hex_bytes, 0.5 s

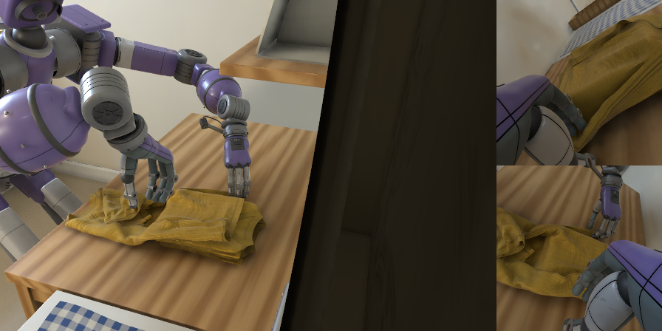R -178 419 620, -10 98 -17, 49 20 85, 30, tips 15 24 124, 21 69 126, 4 69 125, -12 70 122. L -21 568 878, 3 98 -21, -14 22 97, 31, tips 15 -24 124, 21 -69 125, 4 -70 125, -12 -70 122. Base. Camera 592, 2 49 87, 100 -3 0

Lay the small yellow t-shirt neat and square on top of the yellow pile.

800800800800800800AF38008008008008008008008008008008008007FA7F0822840800800C688007C18008008318008008357FF80084E800800800800
